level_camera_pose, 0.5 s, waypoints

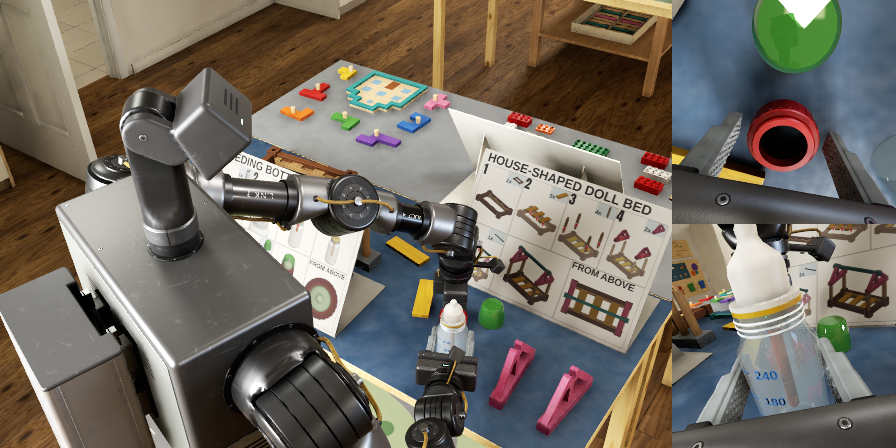R 162 1123 1067, 23 5 97, 97 0 -23, 59. L 179 1180 1176, -1 100 0, -13 0 -99, 76. Base. Camera 1197, -4 61 79, 100 6 0
R541781517523505597597500477059 L545795544499600500487500401076 B500500500

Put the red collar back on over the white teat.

R541782517523506597597500477045 L545795544499600500487500401045
